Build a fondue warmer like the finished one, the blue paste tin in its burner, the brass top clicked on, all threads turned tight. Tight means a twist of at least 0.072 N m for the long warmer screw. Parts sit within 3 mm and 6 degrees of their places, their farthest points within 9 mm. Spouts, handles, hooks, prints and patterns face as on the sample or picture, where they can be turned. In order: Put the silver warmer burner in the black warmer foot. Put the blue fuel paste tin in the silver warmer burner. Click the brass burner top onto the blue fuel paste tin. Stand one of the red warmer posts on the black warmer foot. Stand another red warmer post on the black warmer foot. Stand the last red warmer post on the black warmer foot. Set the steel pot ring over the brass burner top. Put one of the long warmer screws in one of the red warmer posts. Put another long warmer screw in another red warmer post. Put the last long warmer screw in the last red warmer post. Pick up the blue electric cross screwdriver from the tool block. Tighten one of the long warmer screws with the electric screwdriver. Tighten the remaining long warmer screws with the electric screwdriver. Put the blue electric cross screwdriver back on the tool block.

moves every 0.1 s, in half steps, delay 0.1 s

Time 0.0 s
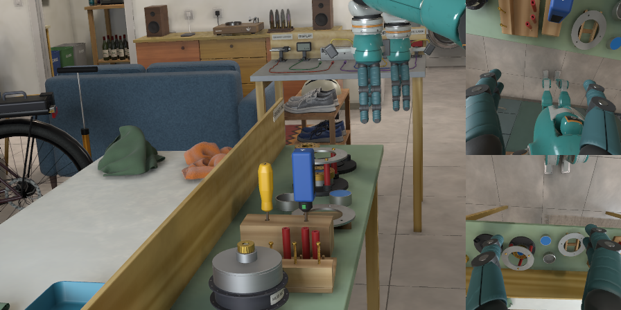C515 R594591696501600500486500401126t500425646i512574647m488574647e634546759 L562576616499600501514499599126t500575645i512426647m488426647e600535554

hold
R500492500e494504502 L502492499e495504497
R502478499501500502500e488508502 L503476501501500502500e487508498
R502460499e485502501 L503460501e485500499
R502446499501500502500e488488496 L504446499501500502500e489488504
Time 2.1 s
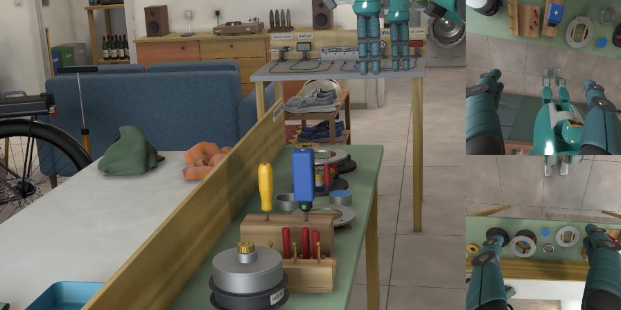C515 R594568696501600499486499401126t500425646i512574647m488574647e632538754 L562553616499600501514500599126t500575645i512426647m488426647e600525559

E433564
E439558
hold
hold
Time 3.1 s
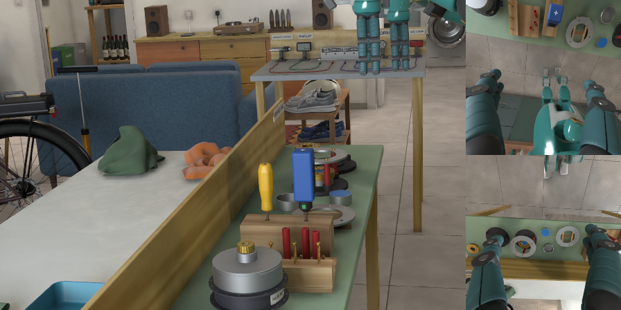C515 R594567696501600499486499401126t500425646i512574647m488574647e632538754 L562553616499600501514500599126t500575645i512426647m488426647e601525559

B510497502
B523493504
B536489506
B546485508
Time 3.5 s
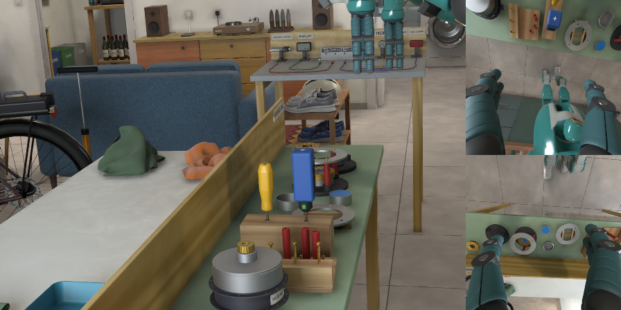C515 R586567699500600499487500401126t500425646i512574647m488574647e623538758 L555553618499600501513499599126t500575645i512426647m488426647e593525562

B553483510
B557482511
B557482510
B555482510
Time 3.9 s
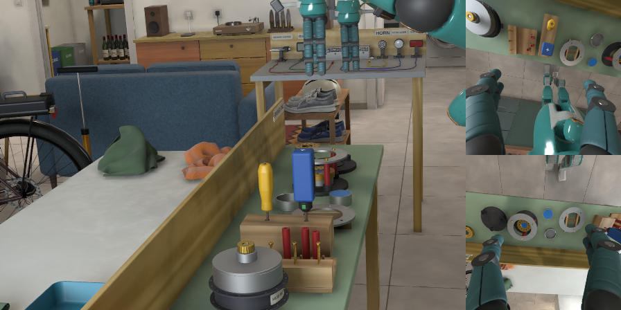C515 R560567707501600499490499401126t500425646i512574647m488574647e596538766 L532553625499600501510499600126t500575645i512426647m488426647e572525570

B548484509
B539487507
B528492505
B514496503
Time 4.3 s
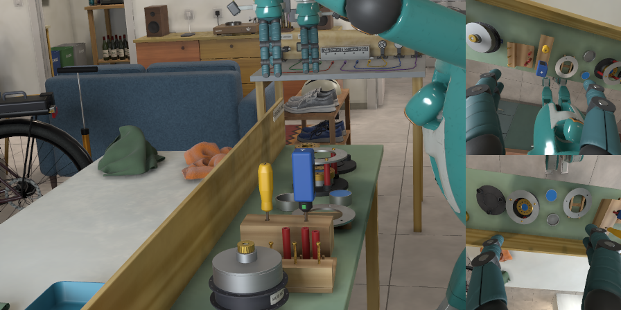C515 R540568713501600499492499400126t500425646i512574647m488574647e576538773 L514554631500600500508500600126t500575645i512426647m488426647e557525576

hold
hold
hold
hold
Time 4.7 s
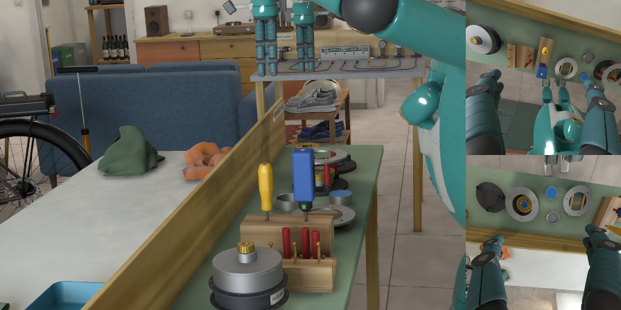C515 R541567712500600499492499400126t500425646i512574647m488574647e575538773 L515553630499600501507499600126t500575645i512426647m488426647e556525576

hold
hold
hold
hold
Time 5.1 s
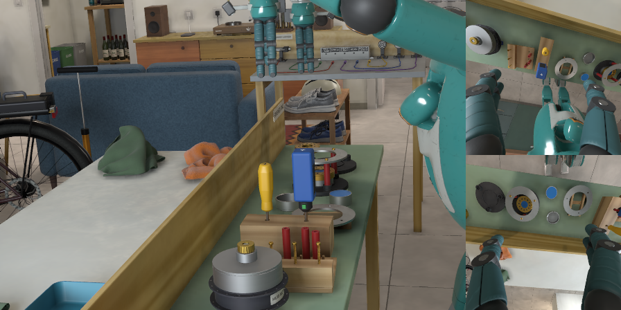C515 R541567712501600499492499400126t500425646i512574647m488574647e575538773 L514553630499600501507500600126t500575645i512426647m488426647e556525576

hold
hold
R495518496500504500500t500508500i500492500m500492500e504496502 L498506482e509494485
R490538492500508500500t500512500i500488500m500488500e505492504 L499510461e520488468
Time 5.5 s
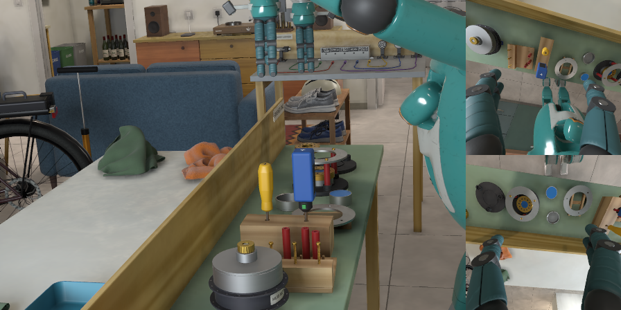C515 R540569712501600499491499400126t500427646i512572647m488572647e575538773 L514554629499600500508500600126t500575645i512426647m488426647e557524575

R485560488500512500500t500511500i500489500m500489500e505494504 L497516436e532484449
R480578484500514500500t500509499i500490499m500490499e496510500 L495524418e541484441
R478588483501516502500t500507500i500496500m500496500 L495528406e539498438
R476596484501518502500t500506500i500496500m500496500 L494528402e534514438
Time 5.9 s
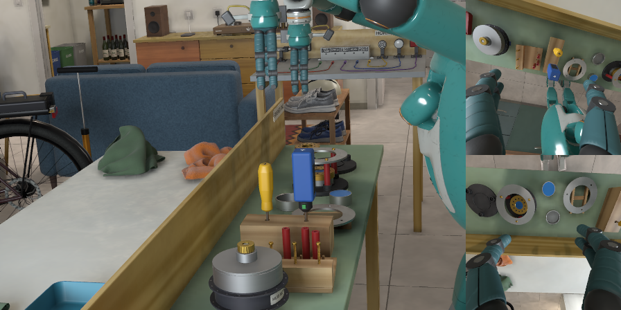C515 R536585709501600500481500402101t500440646i512558647m488558647e574540773 L513559612499600501507499600126t500575645i512426647m488426647e565522562

R475596483500518500500t500499501i500498500m500498500 L494530402499500498500e531520445
R477596482498518501500t500508502i500488501m500488501 L494532402e532520449
R478596483499518503500t500501500i500498500m500498500 L493530403e534518452
R479598485501518502500t500505500i500496500m500496500 L494532404
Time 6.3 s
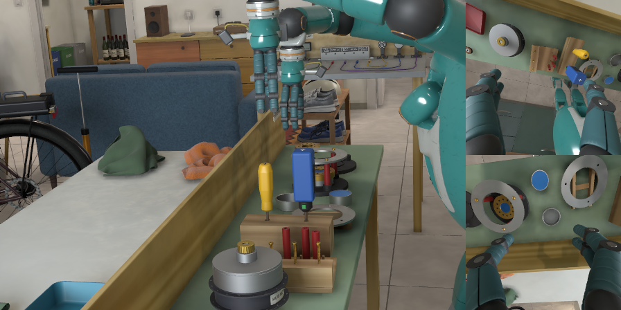C515 R531606705500600500467500406089t500445647i512552647m488552647e570550770 L512565591500600500508500600126t500575645i512426647m488426647e572526551

R479598485500516500500t500516499i500489500m500489500e482564483 L495532406
R479594485498514501500t500499499i500502500m500502500 L496528415
R483592487500514500500 L496524434
R486586490501512502500i500508499m500508499 L497520454
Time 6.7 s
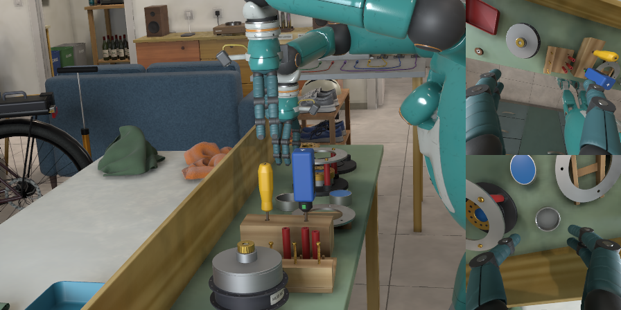C515 R527627702501600500456501410085t500448646i512551648m488551648e566563766 L511572572500600500507500600126t500575645i512426647m488426647e577530544

R491566494 L499510479
R496546498500504500500
R497522499
L500500500
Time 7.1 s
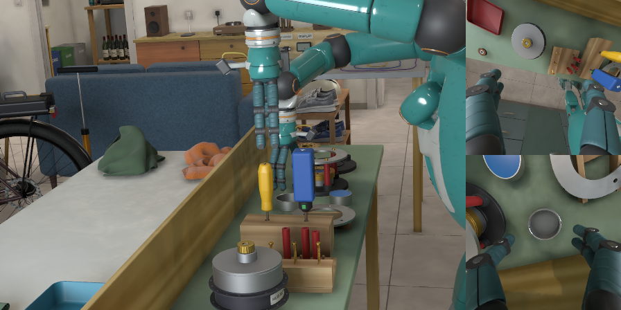C515 R525638701501600500453501412093t500444646i512555647m488555647e566569763 L511573570500600500507500600126t500575645i512426647m488426647e578531543

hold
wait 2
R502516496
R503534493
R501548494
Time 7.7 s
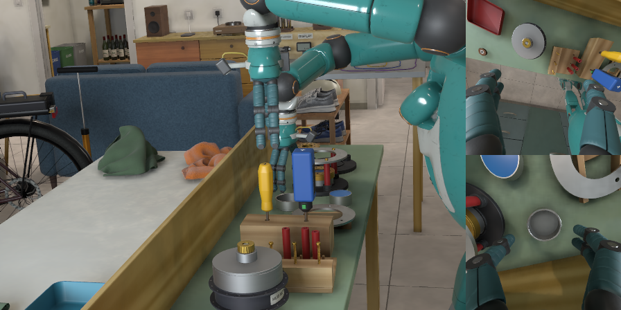C515 R526641700501600500453500412093t500444646i512555646m488555646e566571763 L511573569500600500507500600126t500575645i512426647m488426647e578531543

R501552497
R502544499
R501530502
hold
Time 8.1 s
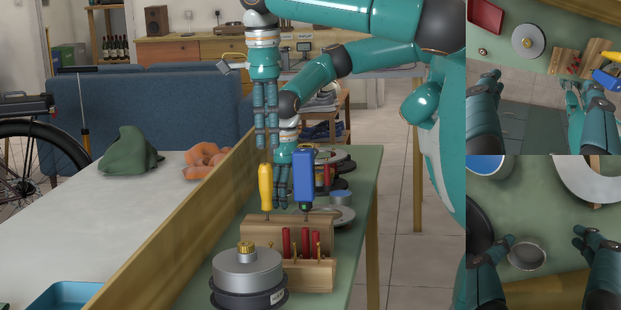C515 R526650700501600500453501412093t500444646i512555646m488555646e566577761 L511573569500600500507500600126t500575645i512426647m488426647e578531543

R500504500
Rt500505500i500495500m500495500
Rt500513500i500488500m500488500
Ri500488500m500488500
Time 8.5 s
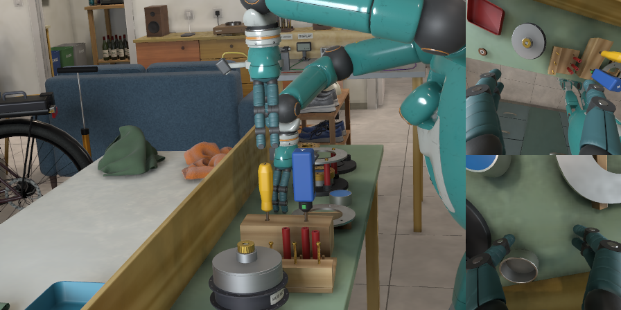C515 R526652700501600500453500412089t500446646i512553646m488553646e566577761 L511573569500600500507500600126t500575645i512426647m488426647e578531543

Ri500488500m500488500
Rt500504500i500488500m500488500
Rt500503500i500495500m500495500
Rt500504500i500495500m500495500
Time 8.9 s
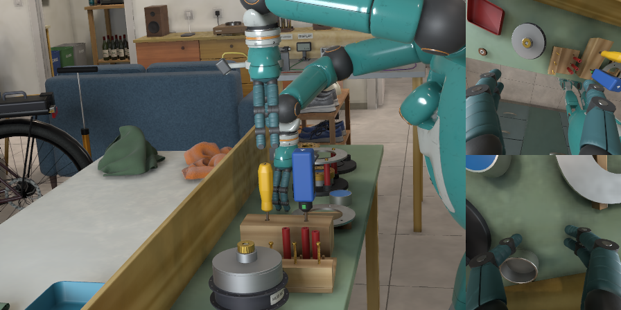C515 R526652700501600500453500412064t500457646i512538646m488538646e566577761 L511573569500600500507500600126t500575645i512426647m488426647e578531543

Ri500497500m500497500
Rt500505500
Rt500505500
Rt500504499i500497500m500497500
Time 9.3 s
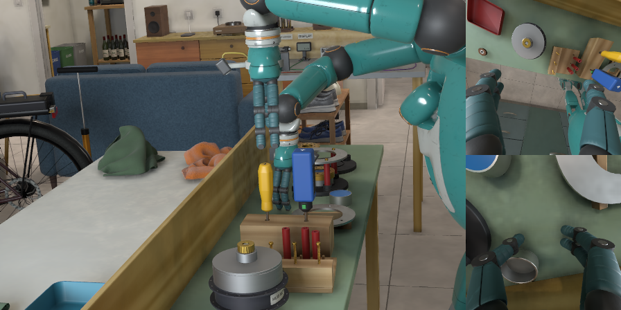C515 R526652700501600500453500412056t500462646i512535647m488535647e566577761 L511573569500600500507500600126t500575645i512426647m488426647e578531543

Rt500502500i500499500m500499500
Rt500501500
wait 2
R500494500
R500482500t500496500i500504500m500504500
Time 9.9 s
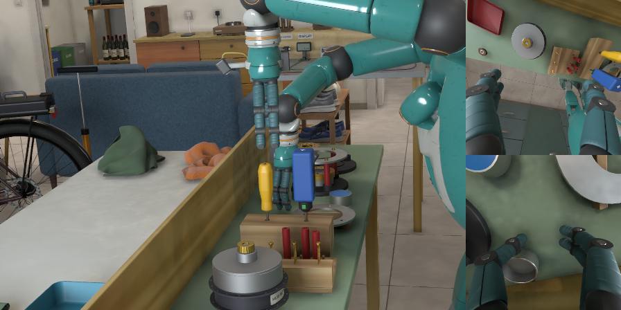C515 R526651700501600500453500412052t500465646i512533647m488533647e566577762 L511573569500600500507500600126t500575645i512426647m488426647e578531543

R500460500t500488500i500513500m500513500e497472507
R499438503t500480500i500521500m500521500
R495418508500498500500t500483500
R494408513500496500500
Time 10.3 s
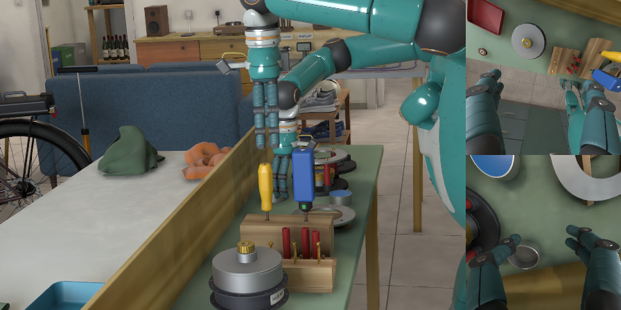C515 R525638701500600500453500412085t500448646i512551647m488551647e566569764 L511573569500600500507500600126t500575645i512426647m488426647e578531543

R488408526500492500500
R482420540500488500500
R474462557500484500500
R469508567500482500500
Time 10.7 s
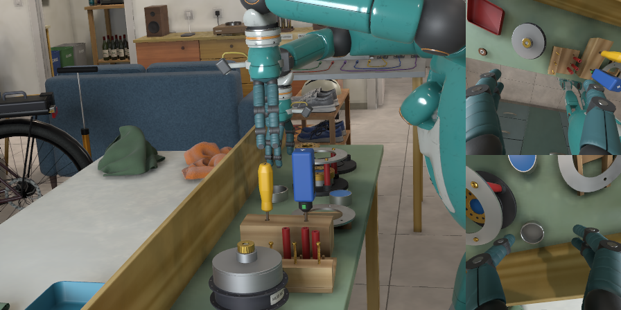C515 R521623709500600500461500408093t500445646i512555647m488555647e568561769 L511573569500600500507500600126t500575645i512426647m488426647e578531543

R476550555500486500500
R485568536502490499500e507526507
R492564517e502524499
R495544508500498500500e502518499
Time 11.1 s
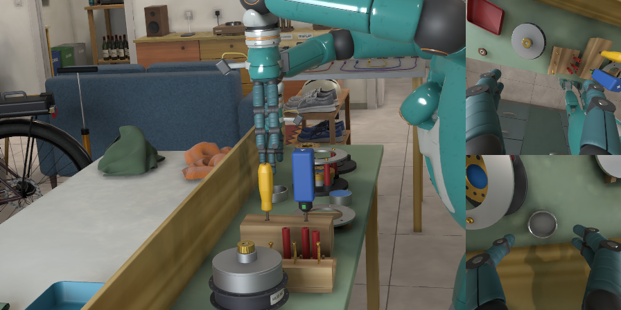C515 R518635718501600500469500405093t500444646i512555647m488555647e570566771 L511573570500600500507500600126t500575645i512426647m488426647e578531543

R499522503
hold
hold
R500500500
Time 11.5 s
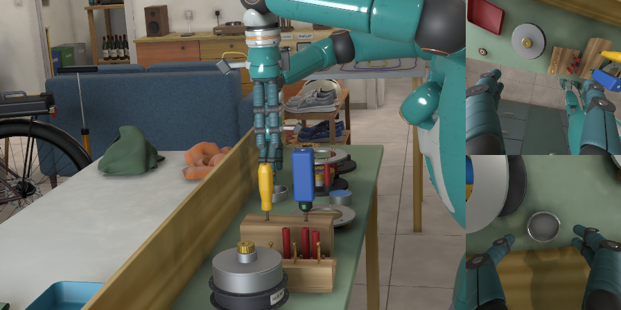C515 R517638718500600500469500405093t500444646i512555647m488555647e570567771 L511573569500600500507500600126t500575645i512426647m488426647e578531543

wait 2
R497518499
R496536498
R497550499
R498554501
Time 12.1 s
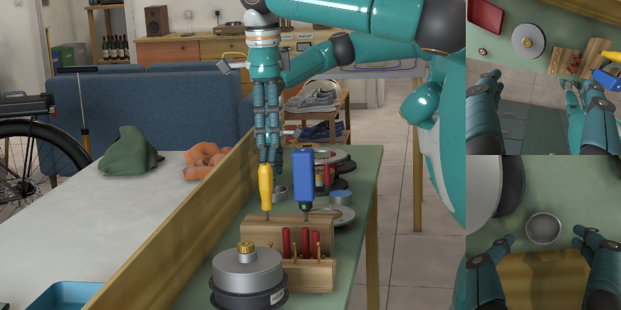C515 R517643718500600500469500405093t500444646i512555647m488555647e570571769 L511573569500600500507500600126t500575645i512426647m488426647e578531543

R500546500
R500530500
R500516500 L500500500
hold
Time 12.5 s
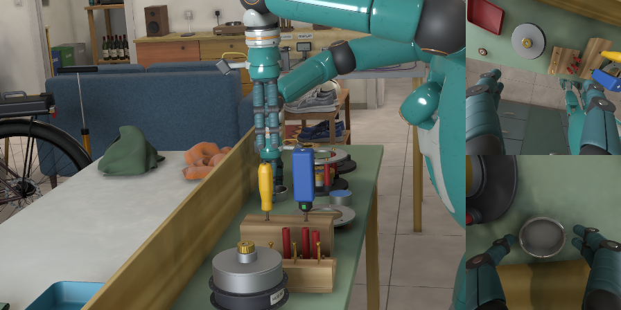C515 R517652718500600500469500405093t500444646i512555647m488555647e570575768 L511573569500600500507500600126t500575645i512426647m488426647e578531543

hold
Rt500505500i500496500m500496500
Rt500513500i500488500m500488500
Ri500488500m500488500
Ri500488500m500488500
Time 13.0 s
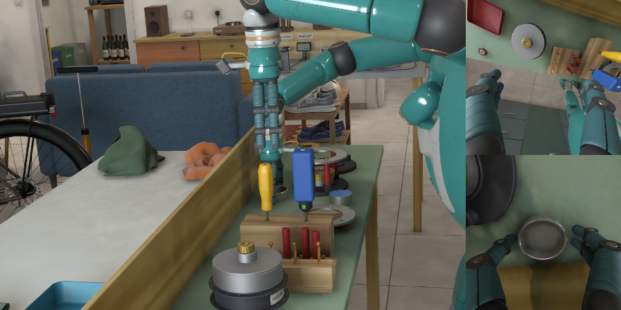C515 R517652718500600500469500405079t500452646i512548647m488548647e570575768 L511573569500600500507500600126t500575645i512426647m488426647e578531543

Rt500504500i500488500m500488500
Rt500503500i500495500m500495500
Rt500494500i500499500m500499500
Rt500501500i500497500m500497500
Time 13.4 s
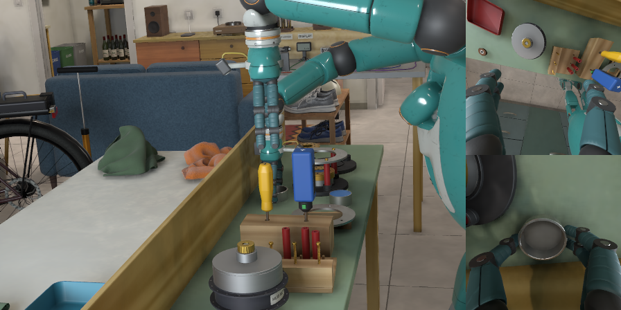C515 R517652718500600500469500405069t500454646i512540647m488539647e570575768 L511573569500600500507500600126t500575645i512426647m488426647e578531543

Rt500509499i500492499m500492499
Rt500517498i500485498m500485498
hold
Rt500517498i500484498m500485498
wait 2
R500490500t500518498
R500478500
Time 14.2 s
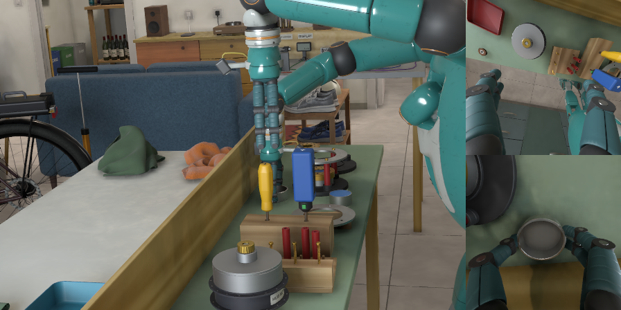C515 R517651718500600500469500405064t500456646i512537647m488536647e570575769 L511573570500600500507500600126t500575645i512426647m488426647e578531543

R500450500
R501424502
R506404506e505446516
R509396511500502500500e509440518
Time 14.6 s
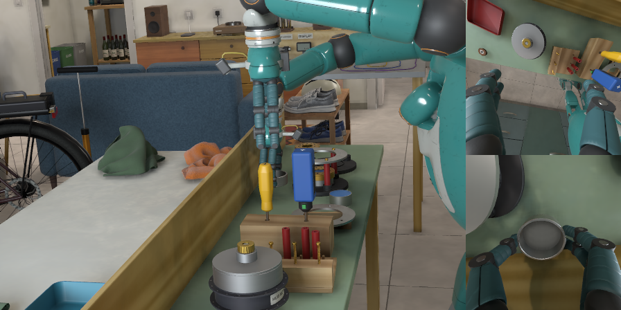C515 R517636719500600500469500405064t500456646i512537647m488536647e571567771 L511573569500600500507500600126t500575645i512426647m488426647e578531543

R513392518500504500500
R520396528500506500500
R531406542500508500500
R542420554499510498500
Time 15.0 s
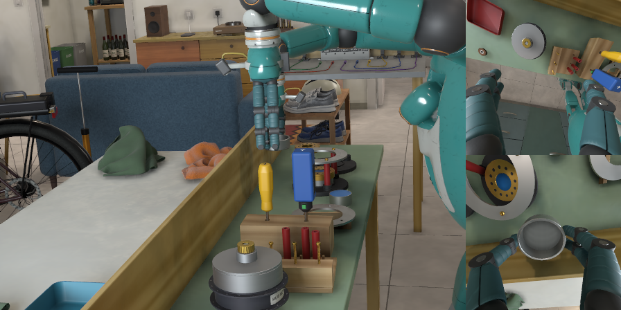C515 R522614725499600500465500406064t500456646i512537647m488536647e577555778 L511573569500600500507500600126t500575645i512426647m488426647e578531543

R551446569501512497500
R560472583502514499500
R563502588500514500500
R564522585499514498500
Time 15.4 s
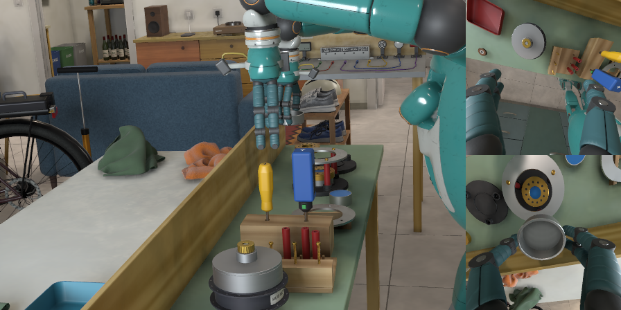C515 R534607742499600500456500410064t500456646i512537647m488536647e593549790 L511573569500600500507500600126t500575645i512426647m488426647e578531543

R560538580499514498500e585484541
R558548580502514499500
R555556576502512499500
R553560573500512500500
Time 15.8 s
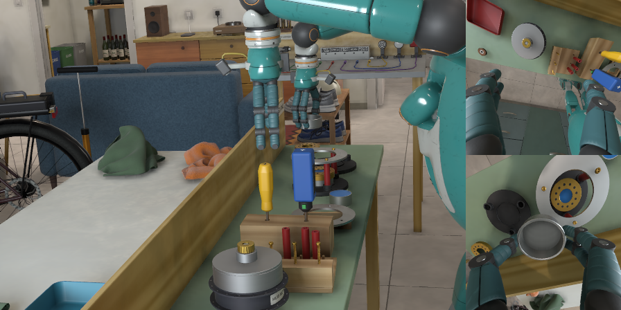C515 R547617760500600500447500415064t500456646i512537647m488536647e611547798 L511573569500600500507500600126t500575645i512426647m488426647e578531543

R552568571500512500500
R549570566500512500500
R544572562500510500500
R540570555500508500500
